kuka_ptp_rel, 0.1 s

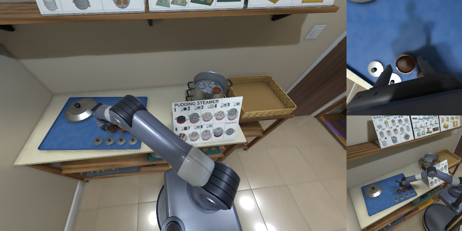R joints -50 75 44 -2 44 7, 504 529 849, 21 21 -96, 71 -71 0, 70. Torso joints 577. Base. Head -6 54. Camera 13 148 1592, 58 -6 -81, -10 -99 0

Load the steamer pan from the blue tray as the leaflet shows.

PTP_REL {A1 0.03, A2 0.98, A3 -0.44, A4 -0.01, A5 -0.55, A6 0.00}
